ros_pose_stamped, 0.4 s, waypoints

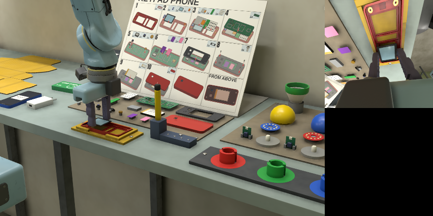R 436 -90 27, 0 0 -100, -100 0 0, 38. Base. Camera -332 -830 421, 76 56 -34, 59 -81 -2
pose: {position: {x: 0.4357, y: -0.0897, z: 0.0268}, orientation: {x: -0.706, y: 0.708, z: 0.000, w: 0.001}}
gripper: {position: 0.0377}
base: {forward: 0.0000, left: 0.0000, turn_left: 0.000}

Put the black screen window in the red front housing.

pose: {position: {x: 0.4329, y: -0.0887, z: 0.0244}, orientation: {x: -0.706, y: 0.708, z: 0.001, w: 0.000}}
gripper: {position: 0.0368}
